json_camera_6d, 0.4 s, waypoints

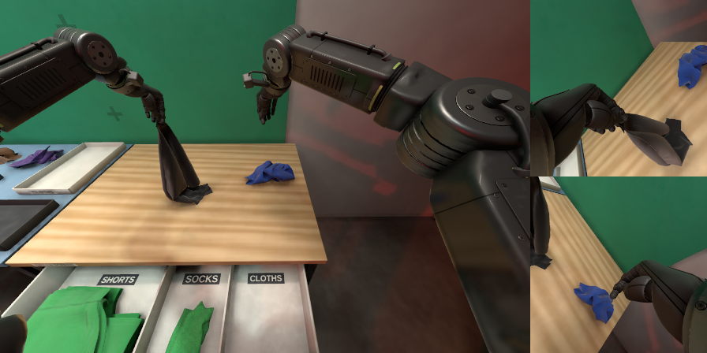R -1 -161 519, 0 76 65, -31 -61 72, 0, tips 11 65 90, 17 37 101, 3 68 106, -10 68 102, -23 70 92. L -312 -168 526, 0 76 65, -20 63 -75, 0, tips 12 -43 103, 18 -40 105, 2 -41 106, -11 -38 103, -24 -40 92. Base. Head 5 40. Camera 684, 0 -76 -65
{"right": {"position": [-0.001, -0.161, 0.519], "rotation": [-0.950, 0.205, -0.236, -0.313, -0.614, 0.725], "gripper": 0.000, "thumb": [0.011, 0.065, 0.090], "index": [0.017, 0.037, 0.101], "middle": [0.003, 0.068, 0.106], "ring": [-0.010, 0.068, 0.102], "little": [-0.023, 0.070, 0.092]}, "left": {"position": [-0.312, -0.168, 0.526], "rotation": [0.979, 0.133, -0.153, -0.203, 0.632, -0.748], "gripper": 0.000, "thumb": [0.012, -0.043, 0.103], "index": [0.018, -0.040, 0.105], "middle": [0.002, -0.041, 0.106], "ring": [-0.011, -0.038, 0.103], "little": [-0.024, -0.040, 0.092]}, "base": [0.000, 0.000, 0.000], "head": [0.086, 0.698]}

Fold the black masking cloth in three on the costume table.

{"right": {"position": [-0.002, -0.161, 0.519], "rotation": [-0.948, 0.208, -0.241, -0.318, -0.611, 0.725], "gripper": 0.000, "thumb": [0.019, 0.077, 0.078], "index": [0.017, 0.027, 0.095], "middle": [0.003, 0.068, 0.106], "ring": [-0.010, 0.068, 0.102], "little": [-0.023, 0.070, 0.091]}, "left": {"position": [-0.312, -0.168, 0.526], "rotation": [0.979, 0.133, -0.153, -0.203, 0.631, -0.749], "gripper": 0.000, "thumb": [0.019, -0.075, 0.080], "index": [0.015, -0.019, 0.093], "middle": [0.005, -0.028, 0.098], "ring": [-0.011, -0.039, 0.103], "little": [-0.024, -0.040, 0.092]}, "base": [0.001, 0.000, 0.000], "head": [0.085, 0.698]}
